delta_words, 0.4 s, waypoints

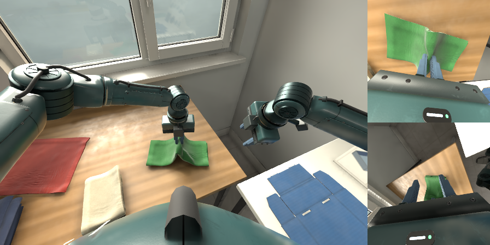R 204 403 336, -11 93 34, 2 34 -94, 50. L -18 502 389, 1 100 0, 100 -1 4, 10. Base. Head 0 46. Camera 1351, 0 72 70, 100 0 0

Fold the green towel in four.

R right 0 tipaway 0 L up 49 tipnear 1 close 3 B500500501
